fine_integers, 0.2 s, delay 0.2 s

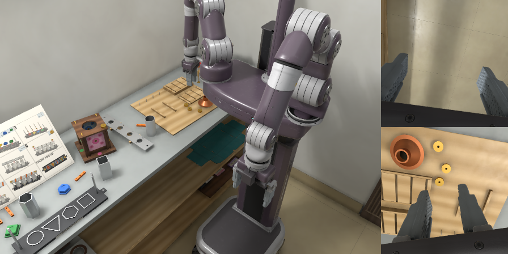R -107 -464 197, 0 1 -100, 96 27 0, 37. L 388 207 333, 0 0 -100, 0 100 0, 94. Base. Camera 961 483 1108, -57 -51 -65, -66 75 -1
-10738,-46402,19701,-18904,-25015,-55,3719,38764,20740,33256,-1,-31411,-29,9400,0,0,0

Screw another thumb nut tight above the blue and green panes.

-10707,-46294,16023,-19211,-24764,-67,3719,38766,20787,33248,-1,-31409,-24,9400,3,-3,0
